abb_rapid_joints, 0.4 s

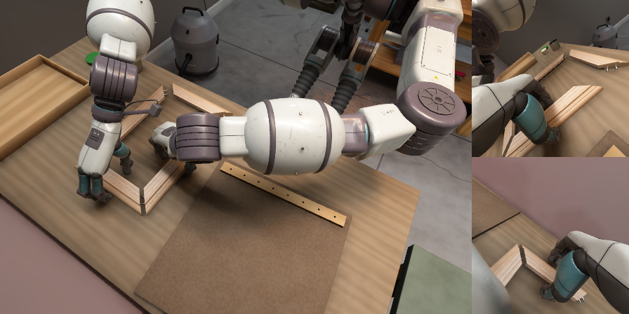R joints 141 42 -114 82 77 -47 44, 957 -252 27, 4 0 -100, 100 8 4, 59, tips 21 18 153, 30 98 154, 6 98 155. L joints 124 13 -87 67 118 -65 -53, 821 -166 24, 0 -4 -100, 17 98 -4, 58, tips 22 -19 153, 30 -97 154, 6 -97 154. Torso joints 293. Base. Camera 1097 162 640, -49 -28 -83, -53 85 3
T_ROB_R: MoveAbsJ [140.6,42.3,-113.6,81.8,76.7,-47.1,43.8], vmax, fine, tool0;
T_ROB_R: g_MoveTo 59.5;
T_ROB_R: Set_thumb [21.0,17.8,152.8];
T_ROB_R: Set_index [29.6,97.8,154.2];
T_ROB_R: Set_middle [6.1,97.6,154.6];
T_ROB_L: MoveAbsJ [124.2,13.2,-87.4,66.6,118.1,-65.4,-52.8], vmax, fine, tool0;
T_ROB_L: g_MoveTo 58.1;
T_ROB_L: Set_thumb [21.6,-18.7,153.2];
T_ROB_L: Set_index [29.6,-97.1,154.4];
T_ROB_L: Set_middle [5.8,-97.4,154.3];
Set_torso [292.7];
Set_base [0.0,0.0,0.0];

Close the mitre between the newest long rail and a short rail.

T_ROB_R: MoveAbsJ [141.6,43.7,-112.0,81.5,82.7,-47.0,33.4], vmax, fine, tool0;
T_ROB_R: g_MoveTo 48.7;
T_ROB_R: Set_thumb [21.0,21.3,153.3];
T_ROB_R: Set_index [29.6,93.7,154.8];
T_ROB_R: Set_middle [6.1,94.4,154.4];
T_ROB_L: MoveAbsJ [124.0,13.0,-87.4,66.4,118.0,-65.4,-53.0], vmax, fine, tool0;
T_ROB_L: g_MoveTo 58.0;
T_ROB_L: Set_thumb [21.7,-18.7,153.2];
T_ROB_L: Set_index [29.5,-97.3,154.4];
T_ROB_L: Set_middle [5.9,-97.5,154.3];
Set_torso [295.3];
